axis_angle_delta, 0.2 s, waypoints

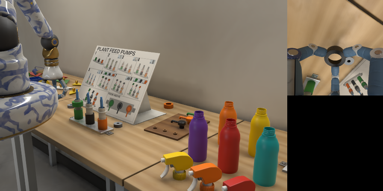R 369 291 53, 0 1 -100, 100 -4 0, 37, tips 0 -27 132, 23 13 132, -23 13 132. Base. Camera -279 -953 435, 67 69 -27, 72 -70 -1

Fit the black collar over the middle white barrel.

position: -0.2 -8.2 6.3; rotation: -0.09 0.22 0.97 0.9; gripper: 2.3; thumb: 0.0 0.1 -0.1; index: -0.1 -0.1 0.0; middle: 0.1 -0.1 -0.1
base: 0.1 0.0 0.0
